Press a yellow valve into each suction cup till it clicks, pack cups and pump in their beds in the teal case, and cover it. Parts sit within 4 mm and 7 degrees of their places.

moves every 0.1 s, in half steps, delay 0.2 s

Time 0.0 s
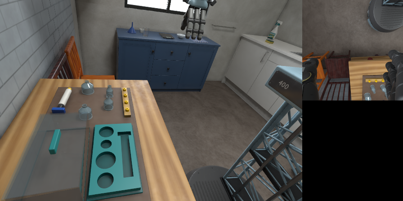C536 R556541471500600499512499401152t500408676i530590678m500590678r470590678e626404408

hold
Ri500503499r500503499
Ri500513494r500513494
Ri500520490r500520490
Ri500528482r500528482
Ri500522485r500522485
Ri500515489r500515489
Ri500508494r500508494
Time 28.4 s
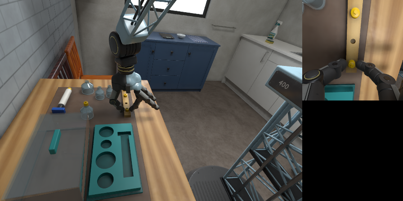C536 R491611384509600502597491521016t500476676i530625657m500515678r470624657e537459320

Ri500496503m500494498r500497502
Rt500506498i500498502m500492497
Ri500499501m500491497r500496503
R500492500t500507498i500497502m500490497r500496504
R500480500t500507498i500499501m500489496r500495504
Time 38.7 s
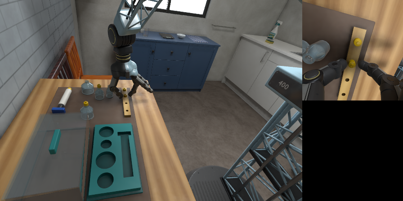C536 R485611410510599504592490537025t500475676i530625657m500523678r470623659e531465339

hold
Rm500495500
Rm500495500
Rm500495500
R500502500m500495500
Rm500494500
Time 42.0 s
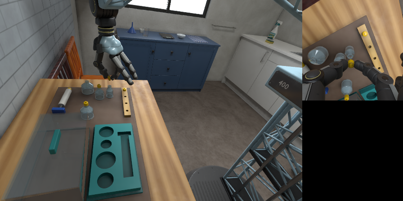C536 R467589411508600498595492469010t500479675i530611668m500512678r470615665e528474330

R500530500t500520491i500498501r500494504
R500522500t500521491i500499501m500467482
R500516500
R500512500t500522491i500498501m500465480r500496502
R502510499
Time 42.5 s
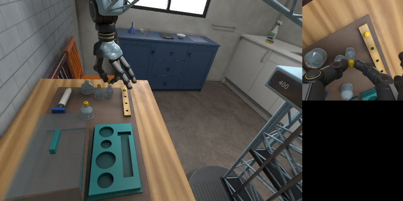C536 R466595411508600498595492469010t500479675i530608669m500512678r470610668e527477331

R502508499t500523490i500498501m500464479r500496502
R500510500t500524489i500499501m500463477
R500510500i500498501m500462477r500498501
Rt500525489m500461476r500498501
Rt500525488i500498501m500460475r500498501
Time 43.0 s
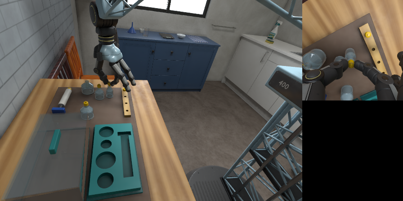C536 R466598411508600498595492469010t500479675i530606671m500512678r470606671e527478332

Rt500526488m500459474r500498501
hold
R500506500t500527487i500498501m500457472r500498501
R500510500
R500516500t500528486i500498501m500456470r500498501
R500518500t500529486i500498501m500455470r500498501
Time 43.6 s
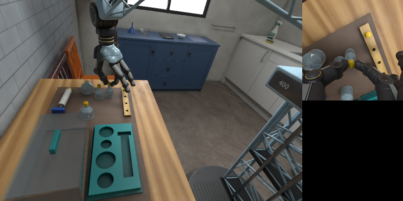C536 R466598411507600498595492469009t500480675i530603672m500512678r470603672e527479332

R500522500m500454469
Rt500530485i500498501m500453467r500498501
hold
Rt500531484i500498501m500452467r500498502
Rt500532483i500498501m500451465
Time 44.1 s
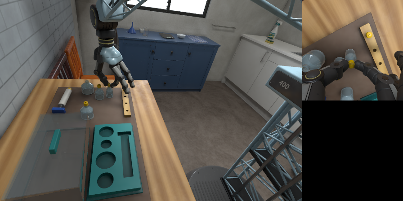C536 R466600411507600498595492469009t500480674i530600673m500512677r470600673e526479332

hold
R500506500t500533483i500498501m500450464r500498501
R500498500t500533482i500498501m500449463r500498501
R500492500t500534482i500498501m500448462
R500486500t500535481i500498501m500448461r500498501
R502486499t500535480i500498501m500447459r500498501
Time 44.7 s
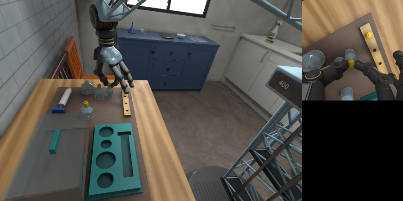C536 R466599411508600498595492469009t500480674i530598675m500512677r470598675e527479332

hold
hold
hold
R500506500i500498501r500498500e498510496
R500512500t500528486i500499501m500457472r500499500
R500512500t500510496i500499500m500483493
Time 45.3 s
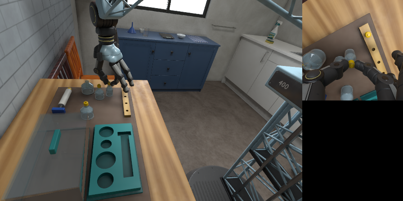C536 R466598411508600498595492469009t500480674i530596675m500512677r470596676e527478331

Rt500499500i500501499m500499500r500502500
R501500502i500501499m500500499
Rm500500499
Rt500500499m500500499
Rt500498500m500502500
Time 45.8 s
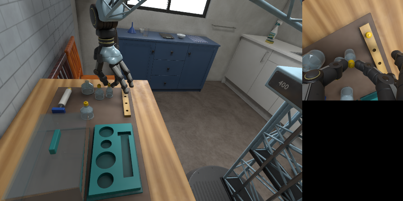C536 R466599411508600498595492469013t500478675i530596675m500514678r470597676e527480331

Rt500496500m500503500
Rt500496500m500503500
R500498500i500504498r500503498
R500488500t500498501i500515492m500505500r500513492
R503476501i500520488m500505500r500516491
R511472508500494500500r500516490
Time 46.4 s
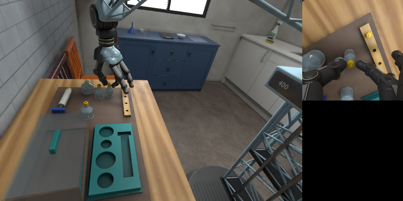C536 R466599411508600498595492469021t500474674i530598675m500518678r470598675e527479331

R524478518500484500500t500501501i500513491r500515489
R542500533500462500500i500509494r500511491
R561522545499442498500t500502500i500507495r500512490e502482523
R561538545499440498500i500505496r500509492e498492525
R548540537501450497500t500501500r500504496
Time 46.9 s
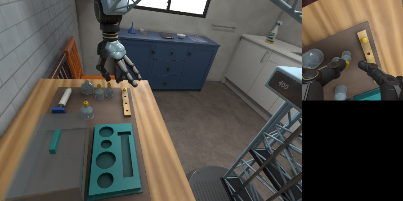C536 R473596416508600499599492489026t500474676i530621660m500523678r470618663e528473334

R531534523502470499500
R516524510500488500500
R506512504500496500500
R501504502
hold
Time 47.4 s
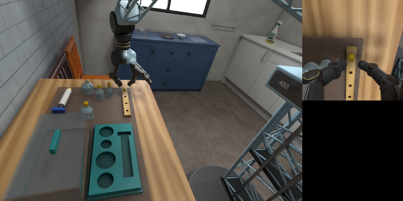C536 R483604423508600501597492521025t500475676i530624657m500523678r470624657e528473339

R500500500
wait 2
R499510498
R499520498
R499528498
R499528498
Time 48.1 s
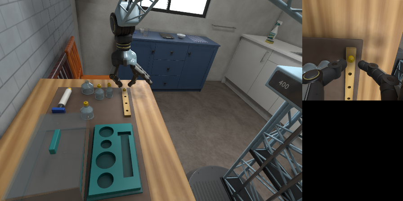C536 R483606423508600501597491521025t500475676i530625657m500523678r470624657e527474339

R502522499
R500512500
hold
hold
Rt500501500m500499500
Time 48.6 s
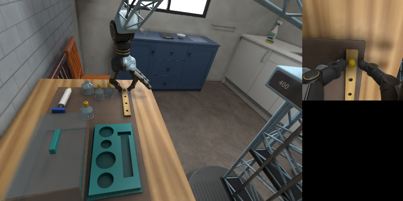C536 R482612423509600501597491521025t500475676i530625657m500523678r470624657e526477340

Rt500505500m500495500
hold
Rt500499500m500495500
Rt500499500m500495500
Rm500495500
Rt500507498i500499500m500493497r500499501
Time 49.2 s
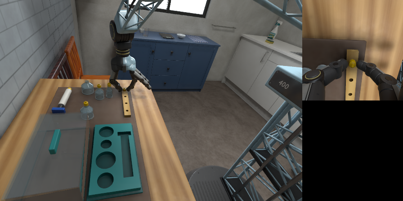C536 R482611423508600501597491521019t500476676i530625657m500518678r470624657e526477340

R500502500i500498501m500495497r500497503
Ri500498502m500494497r500496504
Rr500495504
Ri500502498r500497502
Rr500499500
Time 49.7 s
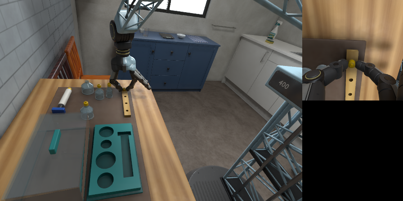C536 R482611423508600501597491521014t500478675i530620661m500515677r470621660e526477340

Rr500499501
R503500501i500498502
R503490501
R500476500
R488464497500498500500t500505499i500500499m500494498r500499501
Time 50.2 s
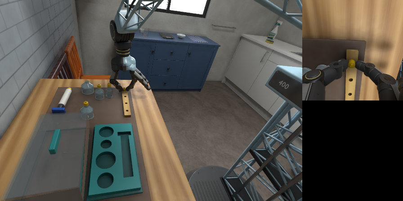C536 R483611423508600501597491521013t500479675i530620661m500515677r470619662e526477340

R473456495500496500500t500506498i500501499m500492497r500499501e506488489
R445454490500488500500i500501499m500491497e503496492
R421452486500482500500t500507498i500502499m500490496e500504500
R406454484501476502500i500501499m500488496r500499501e495510509
R404458483499474503500t500508497i500499500m500487495e494512516
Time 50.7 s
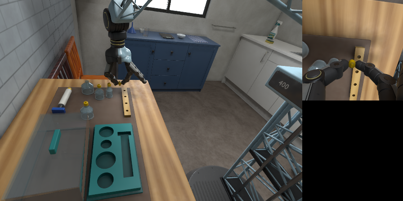C536 R472599421508600502595492529012t500480675i530617664m500515677r470618663e527474338

R400462480499474503500t500509497i500498501m500486495e491518524
R401468482499474503500t500510496i500496503m500485494e489526529
R411476484499480503500t500511496i500495504m500484493e488532532
R426484488499486503500t500512496m500483493e490532531
R447496491499492503500i500497502m500482492e493528523
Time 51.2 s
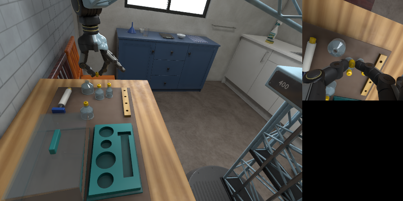C536 R448590417507600504587492549011t500480675i530615665m500514677r470617664e526479343

R469504495499496503500t500513495i500500499m500481491e494520516
R486506498i500500499m500479491e497510508
R496502500t500514494i500499500m500478490
Rt500515494i500495503m500477490r500497502
Ri500494504m500476489r500495503
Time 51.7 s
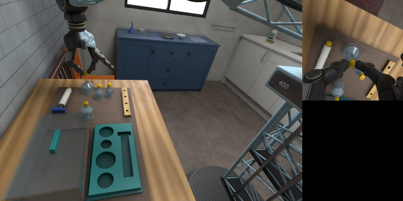C536 R438590415506600504584493553011t500480675i530611667m500514677r470617664e524486348

Rt500516493i500493504m500475488r500495504
Rt500517493i500493504m500474488r500493505
R502502499498500501500i500492504r500492505
R504514500497500504500i500493504r500495503
R507526501498500505500i500494503m500474487r500497502
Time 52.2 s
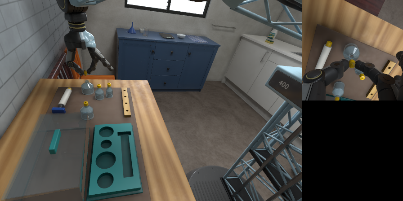C536 R438590415505600503584494553010t500481675i530602672m500514677r470608670e524485348

R506528499i500495503r500496502
R502524499
R500516500r500497501
R501512502r500497501
R500508500r500496502
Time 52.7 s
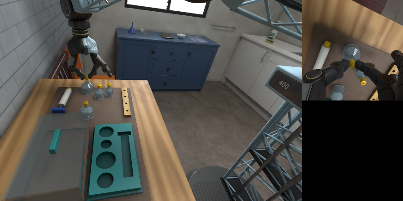C536 R439596415503600502585496553010t500481675i530595676m500514677r470602673e524486348

R500508500r500495502
R500510500
R500510500r500496501
Rt500519492m500472485r500498501
Rt500523489m500466481
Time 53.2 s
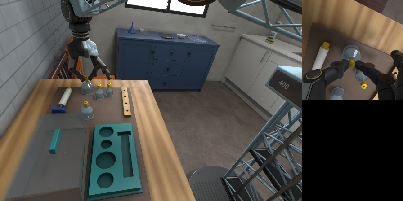C536 R439598415503600502585496553010t500481675i530595677m500514677r470596675e523488348

Rt500527487m500461477
Ri500501499m500461476
Rt500527486i500502499m500460475r500502499
R500510500t500528486i500504498m500459475r500504498
R500516500i500504498m500458474
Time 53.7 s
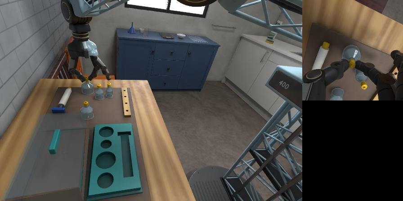C536 R439599415503600502585496553009t500481675i530595676m500514677r470595676e523488349

R500518500t500529486m500457473r500503498
R500520500t500529485i500502499m500456472
R500518500
Rt500530484m500455470
Rt500531484m500454470r500500501
